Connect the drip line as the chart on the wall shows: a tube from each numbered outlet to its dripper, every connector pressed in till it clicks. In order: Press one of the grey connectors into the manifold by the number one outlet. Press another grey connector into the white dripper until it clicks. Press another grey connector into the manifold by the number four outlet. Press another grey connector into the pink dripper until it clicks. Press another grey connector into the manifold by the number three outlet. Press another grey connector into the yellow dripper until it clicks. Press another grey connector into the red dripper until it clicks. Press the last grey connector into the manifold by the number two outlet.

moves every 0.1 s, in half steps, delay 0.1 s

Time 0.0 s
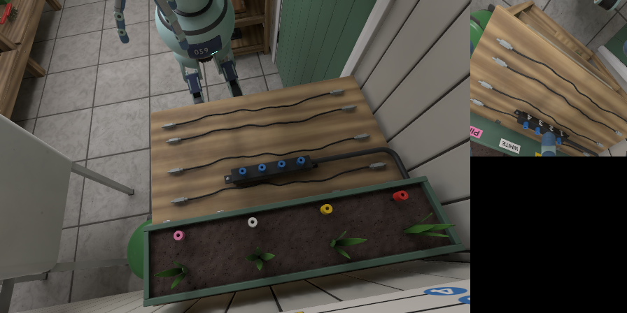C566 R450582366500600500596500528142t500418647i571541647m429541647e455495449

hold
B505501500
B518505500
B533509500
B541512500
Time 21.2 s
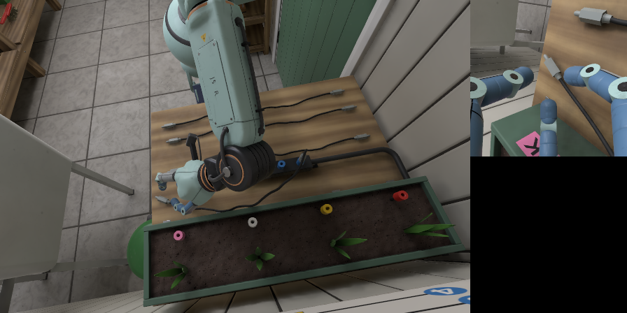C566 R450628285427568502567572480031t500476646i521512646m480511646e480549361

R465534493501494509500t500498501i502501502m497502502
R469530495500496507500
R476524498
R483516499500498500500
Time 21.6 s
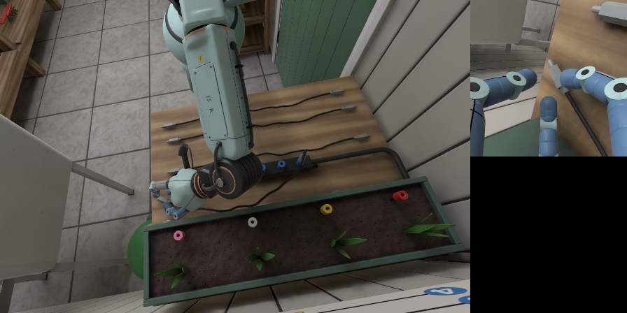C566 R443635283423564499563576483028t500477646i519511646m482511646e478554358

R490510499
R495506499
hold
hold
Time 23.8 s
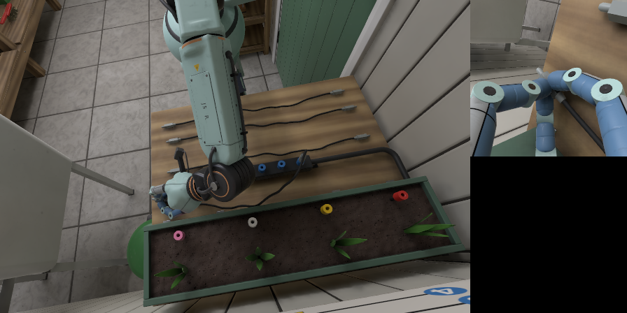C566 R440637282423564498563576484002t500495641i511501644m490501644e477555358

R511416498494504478500
R521400497488506461500
R532394495485508448500
R543398493484508442500
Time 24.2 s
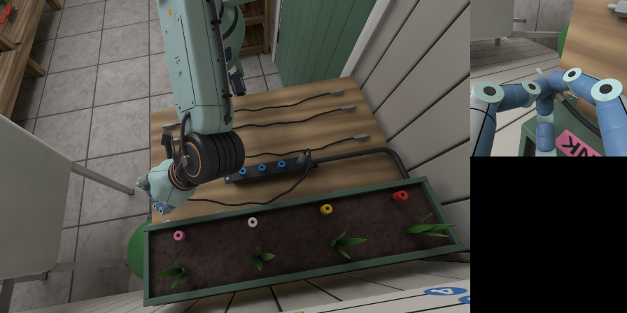C566 R444619281438579495577559477002t500495641i511501644m490501644e474541364

R549410489483508440500
R554424489484510442500
R559432486483510440500
R567442483483508440500
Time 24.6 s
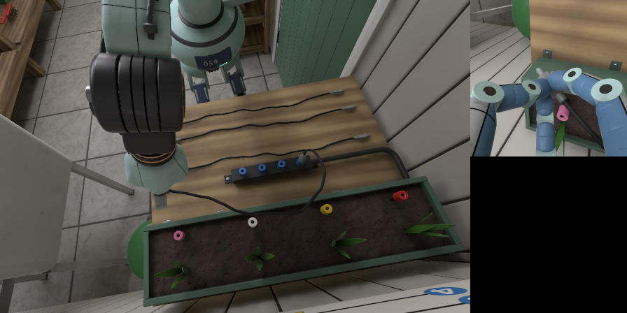C566 R456601279477596487592518466002t500495641i511501644m490501644e468528372

R571452483481508441500
R582464481483508440500
R587476478483508440500
R596498470483508440500
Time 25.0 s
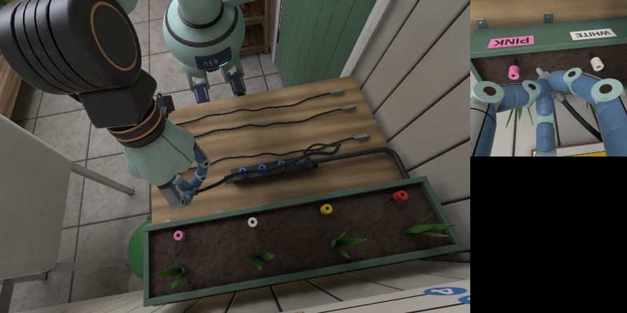C566 R474591275518595475588473461002t500495641i511501644m490501644e464522377

R596520466484508442500
R577544468487506454500
R551558472491504473500
R530554480496502486500
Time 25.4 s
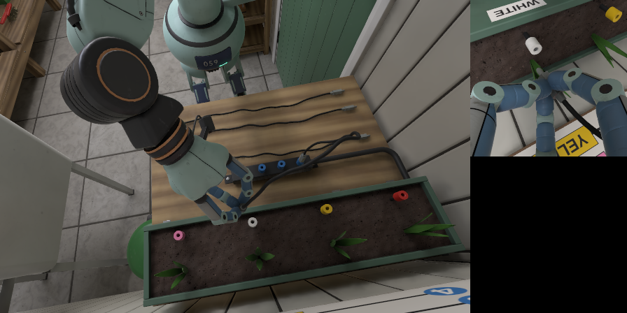C566 R493596268548580464571441461002t500495641i511501644m490501644e464524376

R513544487
R503524493
hold
hold
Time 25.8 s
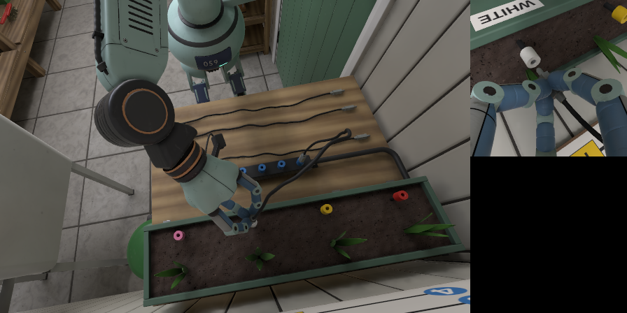C566 R496603266551578463568437462002t500495641i511501644m490501644e465528372

hold
R500502500
R500502500499500498500
R500504500497500495500
R497506499493500492500
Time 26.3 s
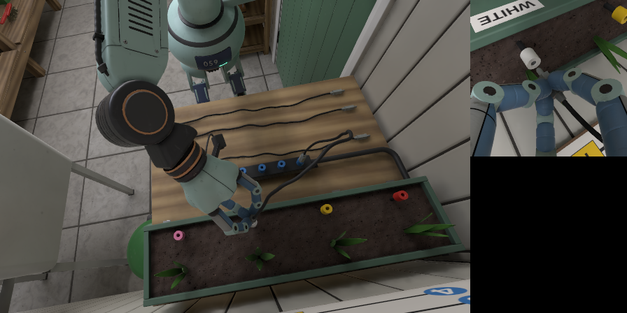C566 R496604266552577463567437462002t500495641i511501644m490501644e465528372

R497508499492500491500
R498510501494500490500
R500510500495500491500
R499508498
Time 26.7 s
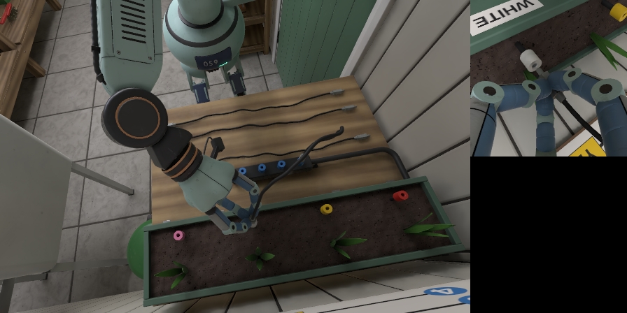C566 R496605266557572459563430465002t500495641i511501644m490501644e463528372

R499510498499500498500
R500512500
R498512501
R500512500
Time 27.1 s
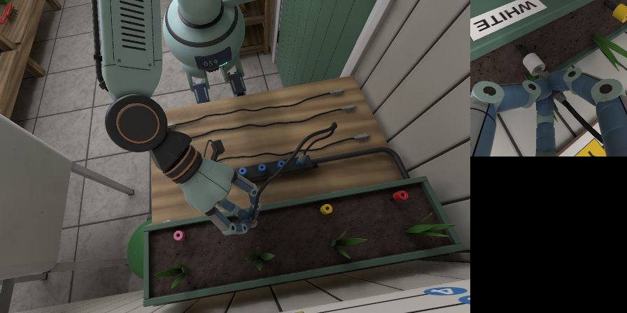C566 R496607266558570459562429466002t500495641i511501644m490501644e463529371

R500514500
R500516500m527489480
R500518500
R500522500
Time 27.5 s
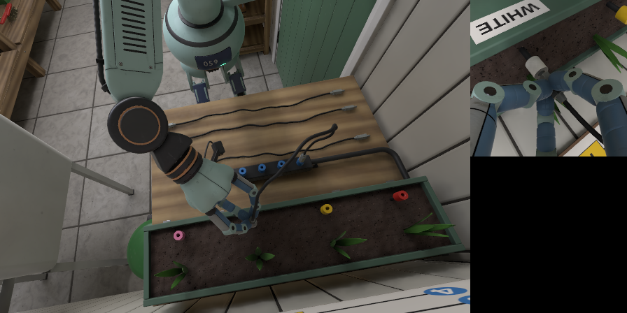C566 R496609266558570458561429466001t500496640i511502644m490502644e463529371

R502524499
R502522499
R502500499500500500500
R502500499
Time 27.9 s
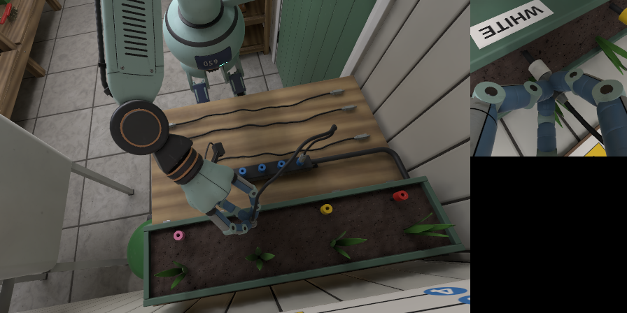C566 R495610266558570458561428467001t500497640i511503644m490503644e463530370

hold
hold
hold
hold
R502500499503500501500
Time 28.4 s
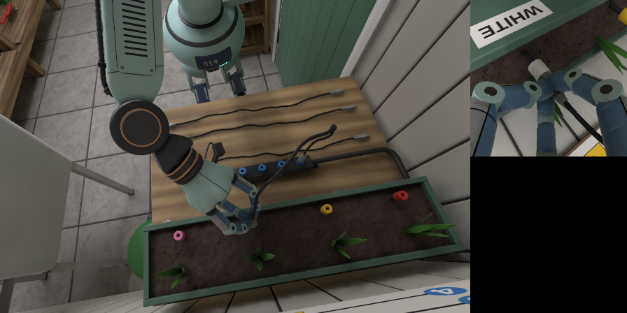C566 R495610266558570458561429466001t500496640i511502644m490502644e463530371

R502498499
hold
hold
R498496501t500508495i477490483m524490483
R497494502t500496501i489498493m510498493
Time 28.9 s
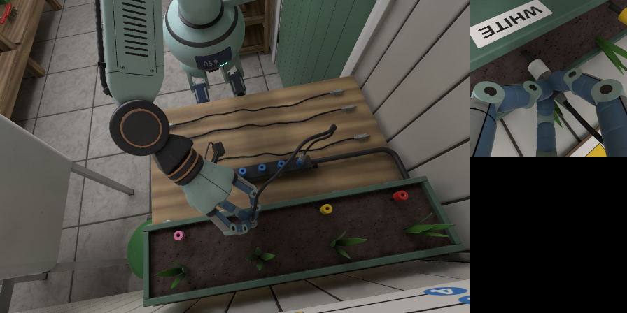C566 R496610266558570459562429465001t500496640i511502644m490502644e463530370

R496492505t500483505i506507501m494507501
R491488508t500479506i512511502m487511502
R487476513i514512503m486512503
R484468521i510508502m490508502
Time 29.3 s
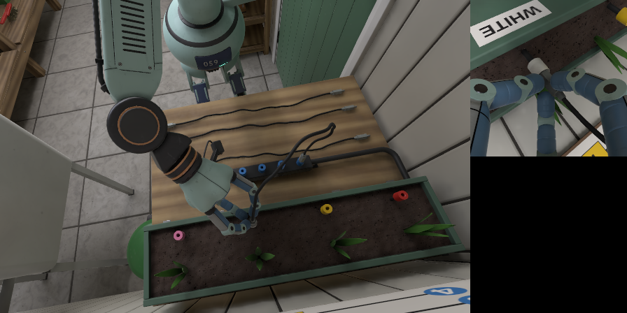C566 R495608266558570459562429466016t500482645i514506644m486506644e463528371

R488454535i503503501m496503501
R496442551502502499500m500501500
R512436572519516493500
R531436587537532487500
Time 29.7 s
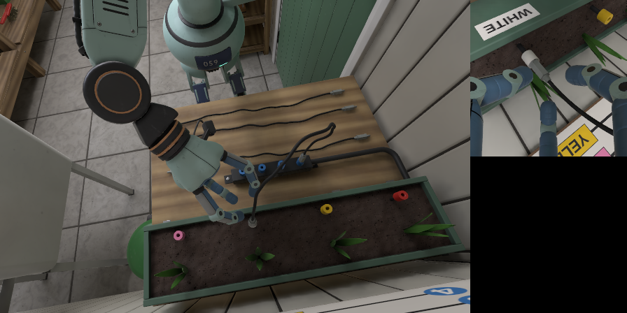C566 R492598274558570458561429465037t500474647i523513647m477513647e462520379

R546448589546542484500
R556460586552546481500
R559474576553546480500
R561484571555548479500
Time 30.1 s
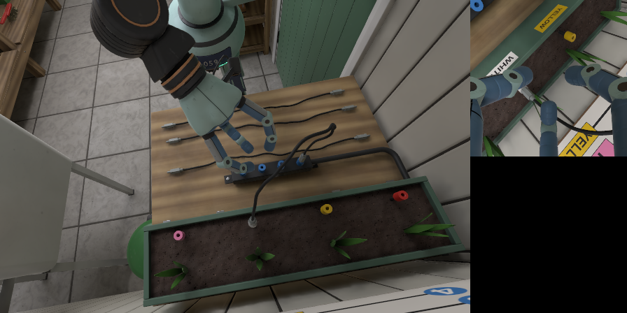C566 R501587293555575464537439430037t500474647i523513647m477514646e466507396

R564494564553548480500
R565502559552546481500
R567510553552546481500
R566516549552546481500
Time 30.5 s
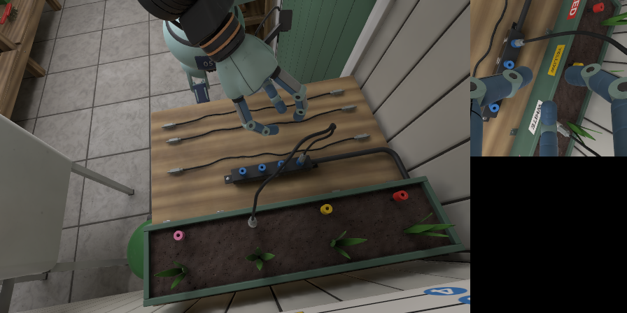C566 R515585308556579475499470404037t500474647i523513647m477514646e469503403

R568524543550546479500
R567532539550546479500
R568540536552548478500
R570548531552548478500
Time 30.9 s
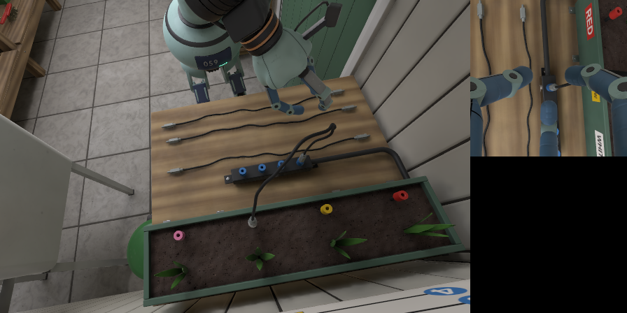C566 R529590318560579485463510408037t500474647i523513647m477514646e472504403

R568560525550548479500
R570570519552548481500
R567580511549546480500
R564590506546544480500
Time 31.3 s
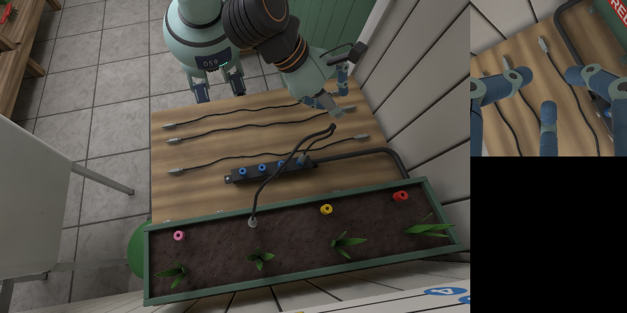C566 R545603324567574491438549439037t500474647i523513647m477514646e477508397

R552586502533532485500
R541574499518518491500
R527554498507508496500
R515538498
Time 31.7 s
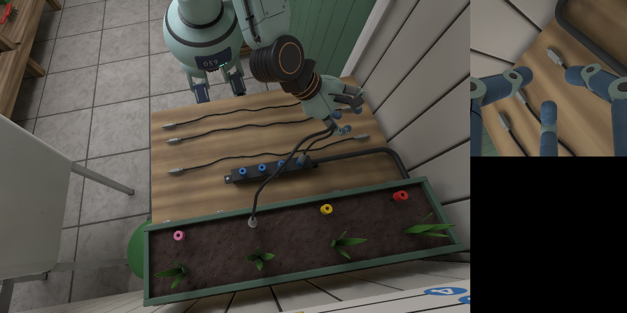C566 R557621325572569493433568470037t500474647i523513647m477514646e485518386

R506520499
R502506499
hold
hold
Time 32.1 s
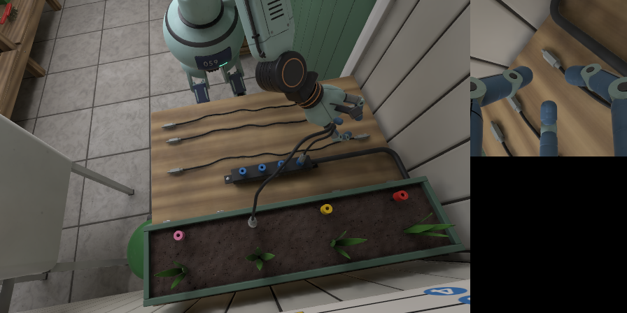C566 R559626325573568493433569471037t500474647i523513647m477514646e487521383

R518510499503502501500t500502499i497498499m502498499
R535520496507504503500t500507498i491495497m508495497
R544528495511504503500t500503499i497498499m503498499
R542530496512506500500t500507498i492495497m508495497
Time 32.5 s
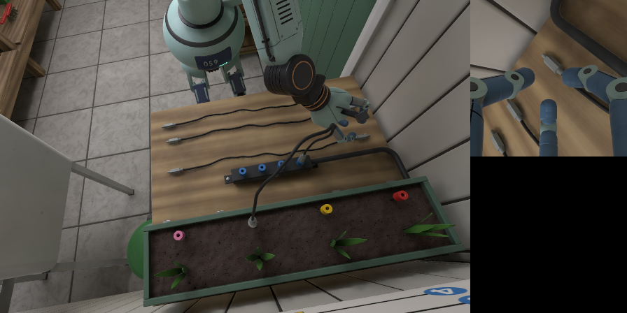C566 R564629324572569494432569475027t500478645i518511645m481511645e489523382

R535528496510506501500t500497502i503502502m497502502
R527526498510506501500m497502502
R518524499i505503502
R513520499503502501500t500499500
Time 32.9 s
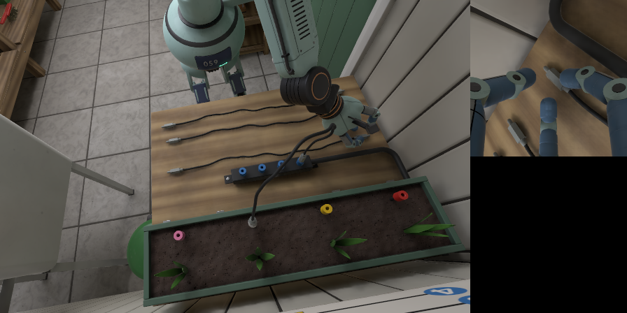C566 R571635324571570497430570483029t500477647i519511646m480511646e494529379

R509514499
R504510500
R502508499
R502506499
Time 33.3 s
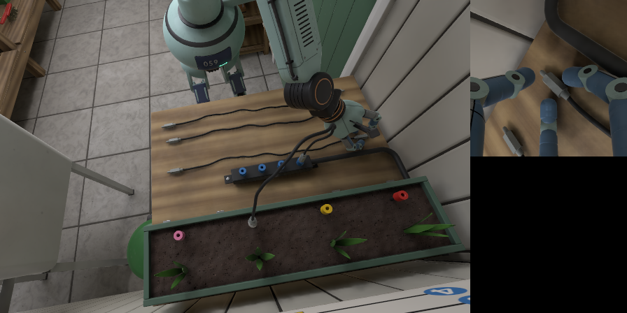C566 R573638324571570497430570484031t500476647i521512647m479512646e496532377

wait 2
Rm499502501
hold
Rt500506500i495497500m504499501
R501508502t500512500i490494500m510496501
R503514501i490494500m510495500
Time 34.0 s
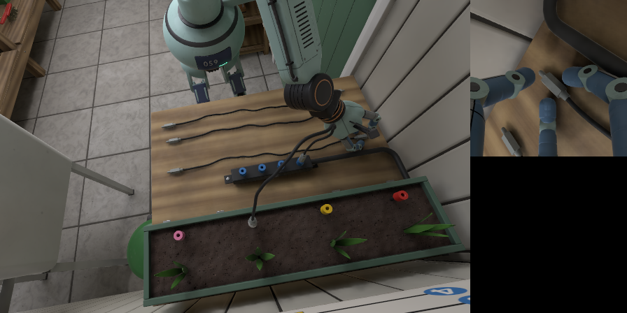C566 R573639324571571497430570484031t500477647i521512647m480510646e496533377

R502512499t500506497i492495496m508497496
Rt500513493i482490489m517493490
Rt500518488i473487480m525490482
Rt500517490i473487481m526490482
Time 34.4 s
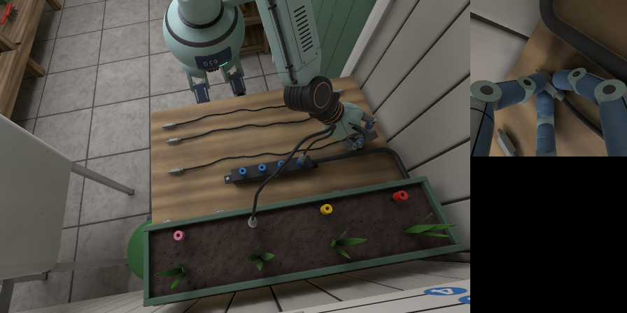C566 R573641324571570497430570484008t500490644i513505645m488502644e497534377

Rt500516490i474489481m526490481
Ri474490481m527489480
Rt500515490i474489480m526489480
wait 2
R499484498
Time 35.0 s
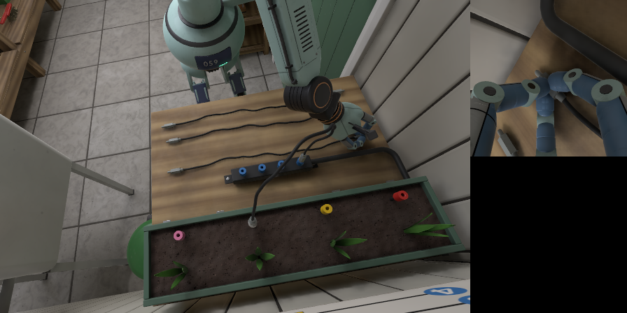C566 R573640324571570497430570484003t500493642i510502644m489502644e497534377

R497464499
R495438499499500505500
R490418499498498513500t500511493i476491483m524490483
R479400496496496528500t500508496i480493487m520492487
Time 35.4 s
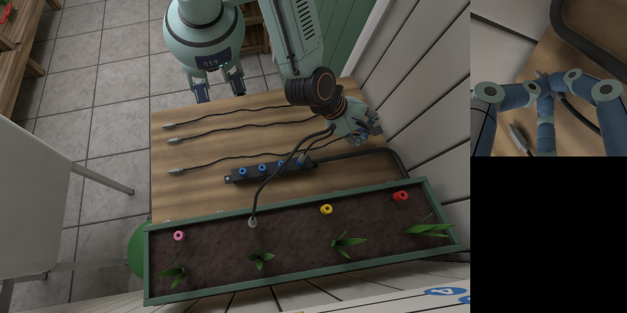C566 R572633323570571496429569484002t500494642i511502644m490502644e495529380

R465390493495496543500
R448390487491496552500t500510494i477491484m523491484
R435396481490494557500t500512492i475490482m526489481
R426414477490496557500t500513491i474489480m526489480
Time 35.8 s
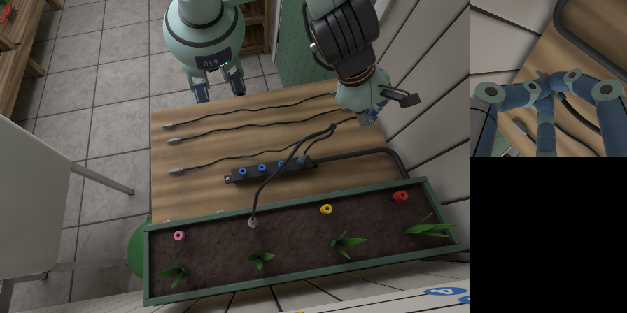C566 R564610322548588494414546478002t500495642i510502644m489502644e491517390

R418428476489496560500t500512492i474490481m526489481
R411444476489496560500i475490482m525489482
R406460472489496560500
R401478471490494562500t500512492
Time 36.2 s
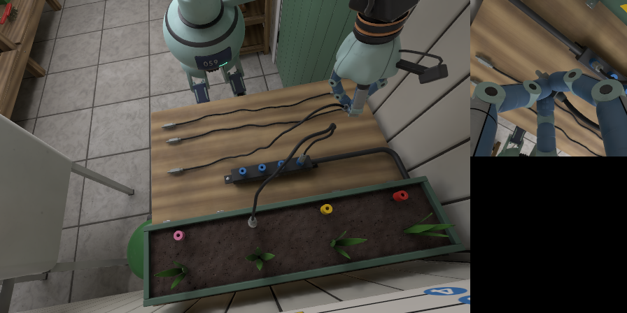C566 R546594317508599487404504473002t500495642i510502644m490502644e491515394

R397498468490494562500
R396526466490496562500
R402552465491496559500
R418580465491496555500
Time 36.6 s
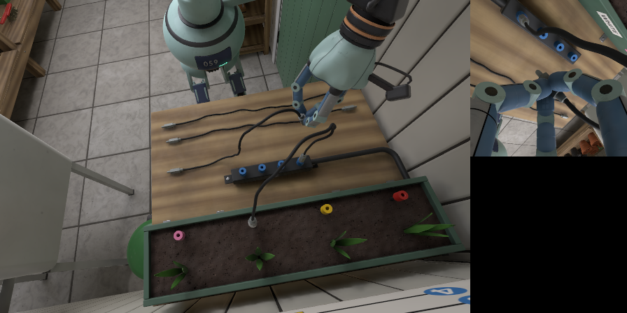C566 R522593309466592479412461471002t500495642i511502644m490502644e493518391

R439598469494496548500
R463598478494496534500
R481586483497498518500
R490564492
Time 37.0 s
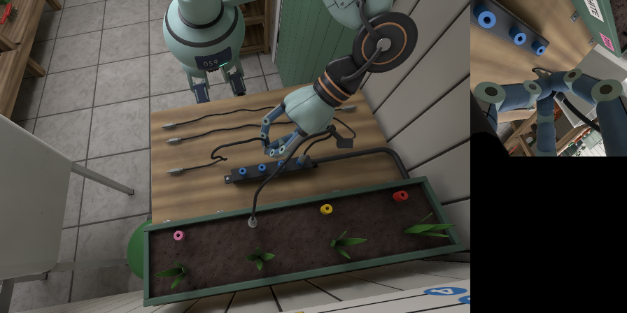C566 R508611302439574473431433472002t500495642i511502644m489502644e499528383

R496544493499498503500
R498524497
R500508500
hold
